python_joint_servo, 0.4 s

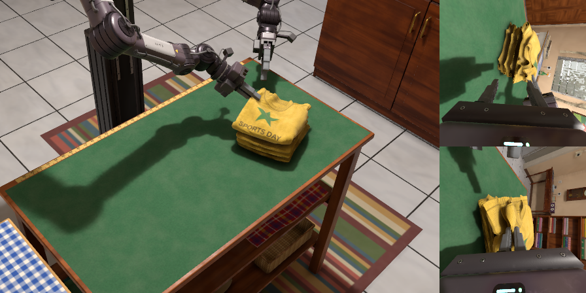R joints 56 12 -121 85 26 -47 -7, 473 108 108, 73 44 -53, 49 20 85, 5. L joints -19 11 30 89 -74 -6 -97, 397 237 103, 59 -66 -47, 31 -35 88, 61. Torso joints 884. Base. Camera 1280 -913 1121, -49 53 -69, 70 72 6
right.servo_j([0.970, 0.214, -2.111, 1.485, 0.453, -0.828, -0.128])
right.gripper.move(0.005)
left.servo_j([-0.334, 0.187, 0.523, 1.554, -1.294, -0.106, -1.698])
left.gripper.move(0.061)
torso.move(0.884)
base.move(0.000, 0.000, 0.000)

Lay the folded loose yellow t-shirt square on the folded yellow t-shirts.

right.servo_j([0.966, 0.200, -2.163, 1.473, 0.545, -0.833, -0.162])
right.gripper.move(0.000)
